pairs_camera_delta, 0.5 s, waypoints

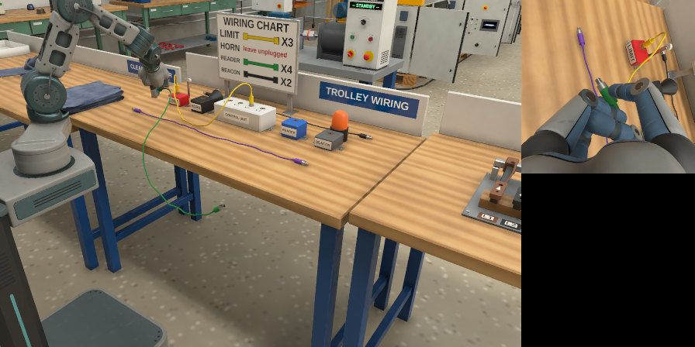R -407 -335 1667, -11 31 94, 99 5 10, 0, tips 0 22 127, 13 0 156, 0 -18 95, -15 0 157. Base. Camera 1468, 0 -89 -46

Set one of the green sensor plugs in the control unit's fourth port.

position x=+153 y=-2 z=-24 rotation rx=+2.4 ry=+6.1 rz=-22.7 thumb thumb_x=+0 thumb_y=+6 thumb_z=-7 index index_x=-19 index_y=+0 index_z=-12 middle middle_x=+0 middle_y=-6 middle_z=+2 ring ring_x=+21 ring_y=+0 ring_z=-12
